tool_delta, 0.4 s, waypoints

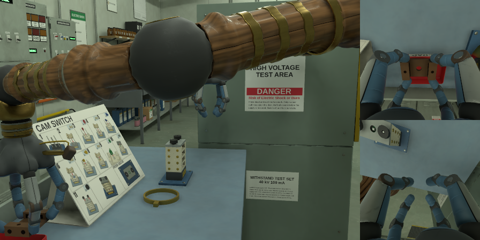R 112 215 1438, 1 100 0, 64 0 77, 50, tips 0 -35 179, 34 0 178, 0 35 179, -35 0 179. L -330 335 757, 2 100 0, 59 -1 -81, 76, tips 0 48 178, 48 1 178, -1 -47 178, -48 0 178. Camera 1274, 0 17 99, 100 2 0

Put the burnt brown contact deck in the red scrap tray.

R500500500500500500499t500500500i500499500m500500500r500500500 L451484504501498499485t500491497i489496497m504510497r513506496
